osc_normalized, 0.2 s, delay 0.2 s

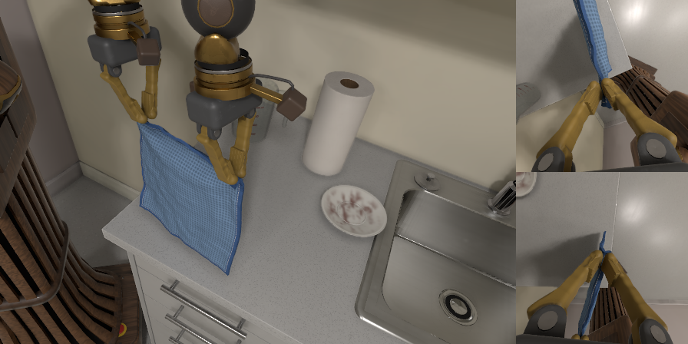R 504 -283 247, 11 -14 -98, -79 -61 0, 1. L 390 -136 247, 10 -14 -99, -79 -61 0, 1. Camera 421 -599 560, 26 68 -69, 96 -24 13

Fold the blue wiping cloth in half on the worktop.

[0.143, 0.112, -0.143, 0.000, 0.000, 0.000, 1.00, 0.145, 0.106, -0.143, 0.000, 0.000, 0.000, 1.00]
